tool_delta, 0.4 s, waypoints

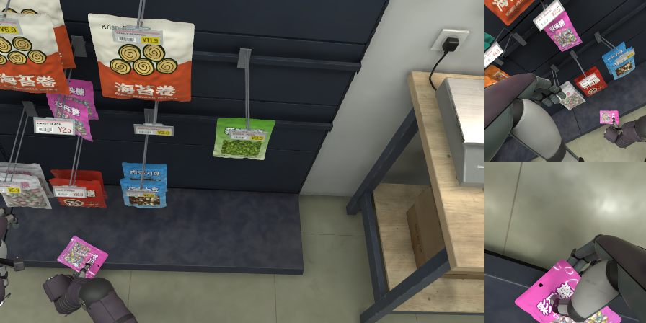R -370 1957 652, 27 46 85, -13 89 -44, 22, tips 15 23 140, 21 60 141, 4 60 141, -13 60 136, -27 62 121. L -385 1100 394, 0 100 0, 10 0 -100, 114, tips 15 24 137, 21 -109 141, 4 -109 140, -13 -110 136, -28 -111 118. Camera 1960, 10 85 51, 99 -12 0

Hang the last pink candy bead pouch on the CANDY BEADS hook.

R500500500500500500491t500504499i500496500m500494500r500495500l500495500 L500500500500500500500
